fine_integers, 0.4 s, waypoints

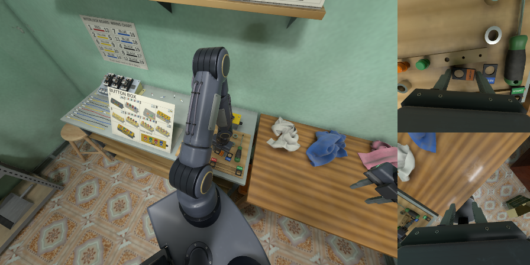R 523 -117 1061, 0 0 -100, -8 -100 0, 39. L 310 337 800, 0 0 -100, 46 -89 0, 60. Base. Head 60 55. Camera 10 63 1557, 29 49 -82, 86 -50 0
52342,-11743,106096,-31366,1188,2,3914,30961,33710,80019,30508,7394,-1,5979,0,0,0,10428,9639

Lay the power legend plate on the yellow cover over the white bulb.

52318,-11744,106104,-31365,1188,4,3914,30912,33741,79993,30512,7392,8,5479,-14,3,-1,10426,9639
